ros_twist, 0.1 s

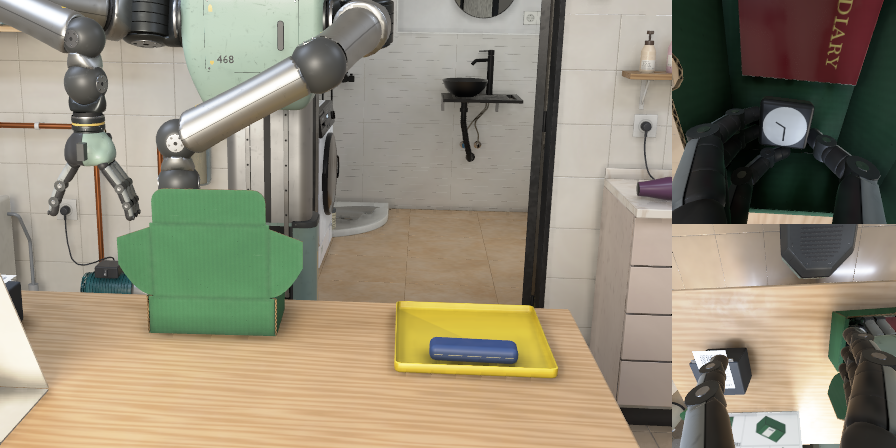R 424 -257 195, 0 0 -100, -4 100 0, 126, tips 0 -76 145, 23 74 146, 0 74 146, -23 74 146. L 472 -80 24, -1 0 -100, 100 3 -1, 50, tips 0 34 145, 23 -33 147, 0 -34 147, -23 2 143. Base. Camera 2025 313 595, -97 -7 -25, -7 100 1

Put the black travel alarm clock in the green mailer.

right_twist: {linear: {x: 0.000, y: 0.000, z: 0.000}, angular: {x: 0.00, y: 0.00, z: 0.00}}
right_gripper: {position: 0.126}
right_thumb: {thumb_x: 0.000, thumb_y: 0.000, thumb_z: 0.000}
right_index: {index_x: 0.000, index_y: 0.000, index_z: 0.000}
right_middle: {middle_x: 0.000, middle_y: 0.000, middle_z: 0.000}
right_ring: {ring_x: 0.000, ring_y: 0.000, ring_z: 0.000}
left_twist: {linear: {x: 0.000, y: 0.000, z: 0.000}, angular: {x: 0.00, y: 0.00, z: 0.00}}
left_gripper: {position: 0.036}
left_thumb: {thumb_x: 0.000, thumb_y: 0.130, thumb_z: 0.036}
left_index: {index_x: 0.000, index_y: -0.091, index_z: 0.019}
left_middle: {middle_x: 0.000, middle_y: -0.093, middle_z: 0.018}
left_ring: {ring_x: 0.000, ring_y: 0.000, ring_z: 0.000}
cmd_vel: {linear: {x: 0.000, y: 0.000}, angular: {z: 0.00}}
